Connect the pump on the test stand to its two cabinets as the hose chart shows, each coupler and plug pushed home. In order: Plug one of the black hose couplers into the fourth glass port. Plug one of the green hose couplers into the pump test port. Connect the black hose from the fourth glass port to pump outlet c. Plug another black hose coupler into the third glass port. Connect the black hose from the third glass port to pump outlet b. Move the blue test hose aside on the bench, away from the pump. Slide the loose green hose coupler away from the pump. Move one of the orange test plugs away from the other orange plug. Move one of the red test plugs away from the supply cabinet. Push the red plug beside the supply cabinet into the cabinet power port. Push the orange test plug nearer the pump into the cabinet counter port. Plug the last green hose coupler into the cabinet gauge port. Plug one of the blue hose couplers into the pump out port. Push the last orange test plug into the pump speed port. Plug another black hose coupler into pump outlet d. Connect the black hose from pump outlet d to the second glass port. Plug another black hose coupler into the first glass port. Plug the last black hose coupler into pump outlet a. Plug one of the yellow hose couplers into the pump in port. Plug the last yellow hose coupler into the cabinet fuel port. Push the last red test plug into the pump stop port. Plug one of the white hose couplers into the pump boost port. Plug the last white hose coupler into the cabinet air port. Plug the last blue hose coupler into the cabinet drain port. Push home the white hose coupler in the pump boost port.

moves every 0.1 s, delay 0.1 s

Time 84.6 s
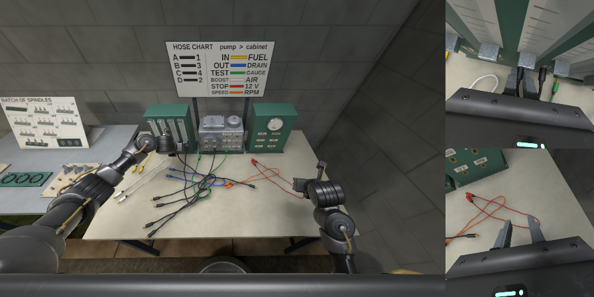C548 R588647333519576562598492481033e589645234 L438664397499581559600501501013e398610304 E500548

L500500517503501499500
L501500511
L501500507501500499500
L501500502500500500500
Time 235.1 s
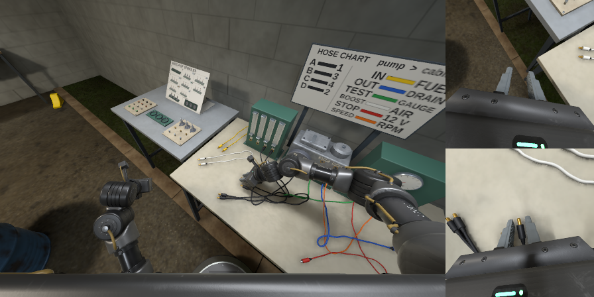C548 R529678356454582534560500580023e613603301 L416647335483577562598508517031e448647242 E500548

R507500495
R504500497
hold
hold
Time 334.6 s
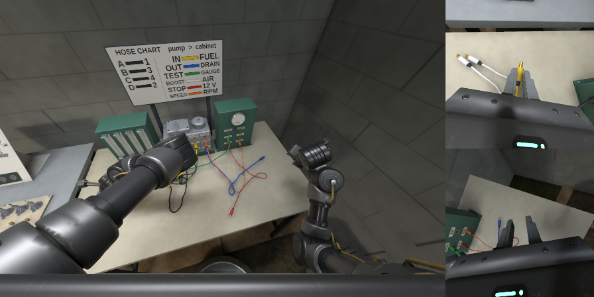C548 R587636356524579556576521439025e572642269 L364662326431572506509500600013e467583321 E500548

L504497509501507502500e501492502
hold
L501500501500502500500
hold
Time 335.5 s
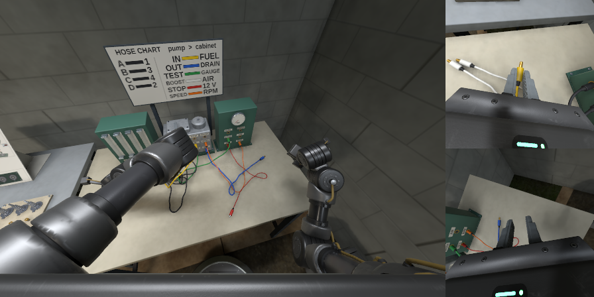C548 R587636357524579556576521439025e571642269 L366662329430571513519500598013e468580322 E500548

L496496503503505501500
L493494506506508502500
L491492509509511503500
L490489510510514502500
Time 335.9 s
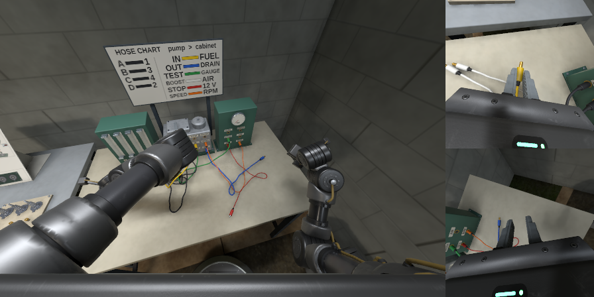C548 R587636356524579556576521439025e571642269 L364660330431569520525496597013e468581322 E500548

L491488512509517502500
L494488512508518501500e489513499
L498489512506519499500
L501490511504520498500
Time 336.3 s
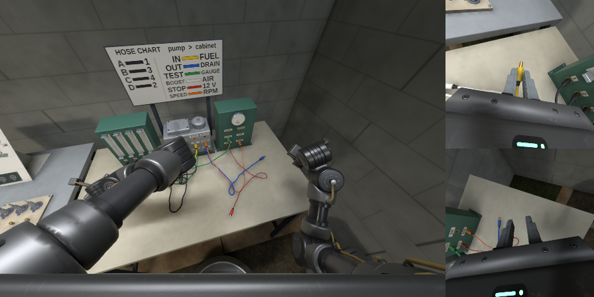C548 R587636357524579556576521439025e571642269 L361656335436564543545485588013e465587321 E500548

L503491511502520497500
L505493509500520496500
L506494507499518495500e485524493
L506496505498515496500e488545478
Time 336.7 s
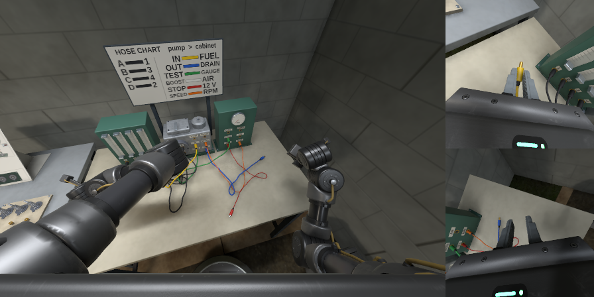C548 R587636357524579556576521439025e571642269 L362652339453564560566481572013e459590321 E500548

L506497505498513496500e486565464
L506497504498512496500e475576450
L503495504498510496500e459578439
L506499503497510496500e449572430
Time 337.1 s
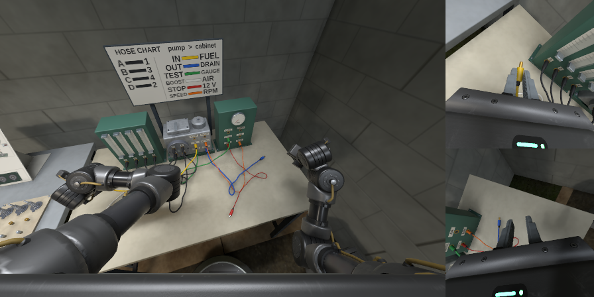C548 R587636356524579556576521439025e571642269 L364650341468568566577479560013e453613309 E500548

L509502502497510496500e447557432
L511504500497510495500e451540441
L512502500496511494500e455526450
L515503500493514493500e462516461
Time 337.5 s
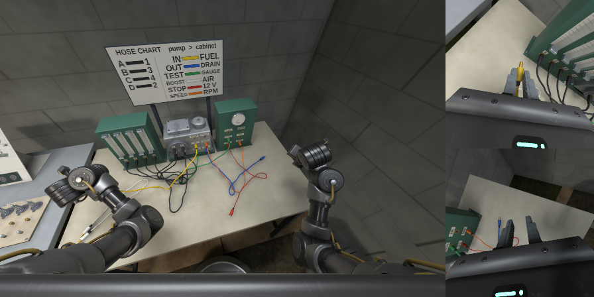C548 R587636357524579556576521439025e572642269 L367650342480572566583477550013e433636284 E500548

L518500501491515493500e471508473
L519497502492512495500e479504482
L525492505494507501500
L531486509497502506500
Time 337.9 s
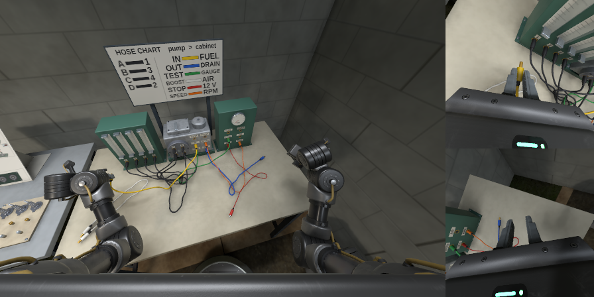C548 R587636357524579556576521439025e572642269 L374650343498580560589475537013e420641271 E500548

L534481512499498510500
L535478513501495512500
L537478514502495512500
L541479516502496511500
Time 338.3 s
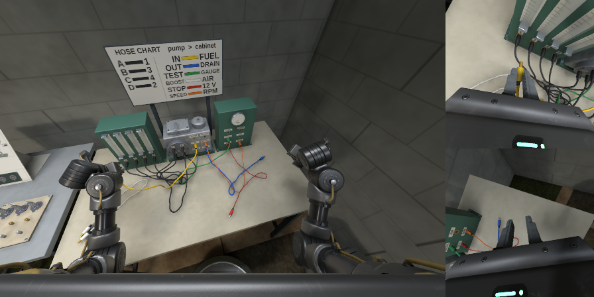C548 R587636357524579556576521439025e571642269 L387643347487581557591488539013e408641261 E500548

L544481517502496509500
L548484518502497506500
L552486519503499503500
L557488521503501499500
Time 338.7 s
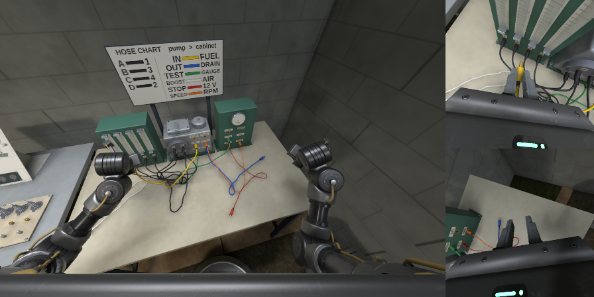C548 R587636357524579556576521439025e572642269 L404637352472577557589500545013e382626265 E500548

L558490522503502497500
L559492523503503495500
L557493523503503496500
L558494523503503496500e533496535
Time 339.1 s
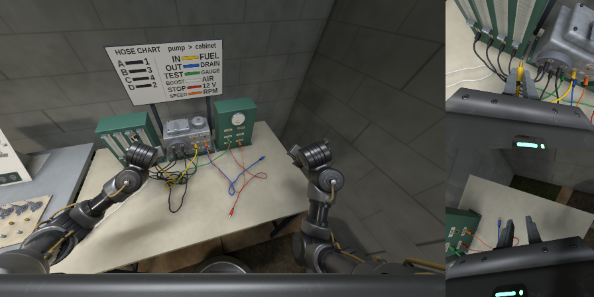C548 R587636356524579556576521439025e571642269 L426633360474576560590497544013e388622281 E500548

L558493523503502496500e534494535
L558493522503502495500
L557495521503503496500
L557498522502504496500
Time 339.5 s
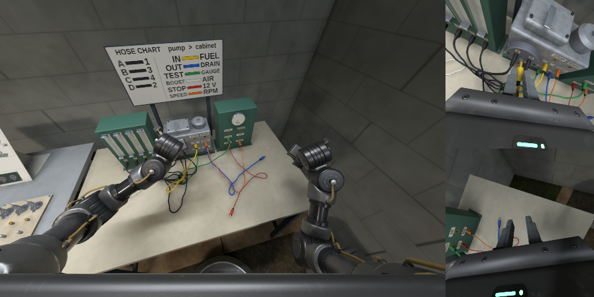C548 R587636356524579556576521439025e571642269 L449631369480575563591490541013e402621295 E500548

L556501522501504496500
L556506523501504496500
L556509523501504497500
L555511523500505497500
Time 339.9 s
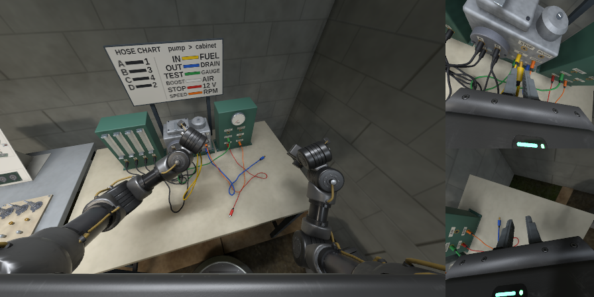C548 R587636356524579556576521439025e572642269 L472632378486575565592485536013e420620303 E500548

L555512523499506497500
L555513523500505497500
L555513523500505498500
L551511521500505498500
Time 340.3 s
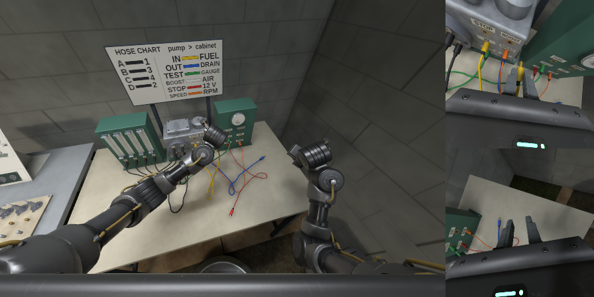C548 R587636356524579556576521439025e571642269 L494637387493576565594482530013e441619305 E500548

L545510518499505497500
L534508514
L523505510500502498500
L512502506
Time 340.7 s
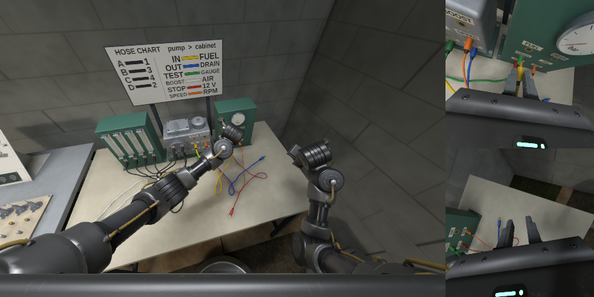C548 R587636356524579556576521439025e571642269 L512641394499576565595480525013e458614306 E500548

L504501502
hold
hold
hold
